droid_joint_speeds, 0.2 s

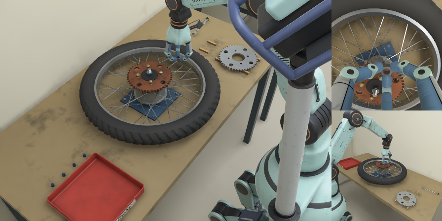R joints 4 17 94 1 59 -136, 485 -37 199, 1 -1 -100, -66 75 -1, 15, tips 0 -16 146, 14 7 146, -12 7 146. Torso joints 194. Base. Camera -168 777 1083, 44 -49 -75, -76 -66 -1

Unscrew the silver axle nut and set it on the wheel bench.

[0.47, -0.26, 0.50, 0.09, -0.22, 0.24, 1.00, 0.000, 0.000, 0.000, -0.008, -0.004, -0.005, 0.005, 0.000, 0.000, 0.000, 0.000, 0.000, 0.00]
